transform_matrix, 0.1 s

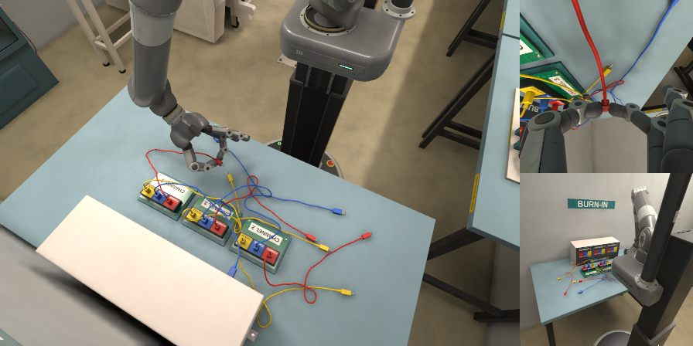R 424 -162 105, 4 64 -76, -96 24 15, 8, tips 0 -18 157, 30 101 174, 0 13 160, -30 107 170. Base. Camera 778 136 839, -44 -20 -87, -43 90 1
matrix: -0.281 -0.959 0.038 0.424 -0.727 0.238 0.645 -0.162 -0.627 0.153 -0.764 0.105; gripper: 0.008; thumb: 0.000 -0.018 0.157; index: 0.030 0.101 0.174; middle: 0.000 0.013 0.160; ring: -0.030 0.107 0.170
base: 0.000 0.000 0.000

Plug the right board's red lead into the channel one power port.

matrix: -0.429 -0.897 0.105 0.438 -0.630 0.381 0.677 -0.153 -0.647 0.224 -0.728 0.138; gripper: 0.000; thumb: 0.000 -0.009 0.153; index: 0.030 0.096 0.176; middle: 0.000 -0.002 0.152; ring: -0.030 0.103 0.173
